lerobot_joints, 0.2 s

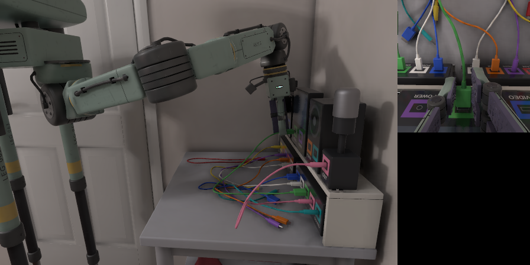R joints 34 100 -80 89 93 -96 56, 794 112 166, 15 -1 -99, 0 100 -1, 19. Torso joints 611. Base. Camera 659 -620 350, -14 96 -26, 99 13 -4
{"j1.pos": 33.5, "j2.pos": 100.3, "j3.pos": -79.9, "j4.pos": 89.2, "j5.pos": 93.1, "j6.pos": -95.9, "j7.pos": 56.3, "grip.pos": 16, "t1.pos": 610.8, "forward.pos": 0.0, "left.pos": 0.0, "turn_left.pos": 0.0}

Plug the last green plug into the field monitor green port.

{"j1.pos": 33.6, "j2.pos": 100.3, "j3.pos": -79.7, "j4.pos": 88.9, "j5.pos": 91.7, "j6.pos": -94.6, "j7.pos": 55.8, "grip.pos": 0, "t1.pos": 611.0, "forward.pos": 0.0, "left.pos": 0.0, "turn_left.pos": 0.0}
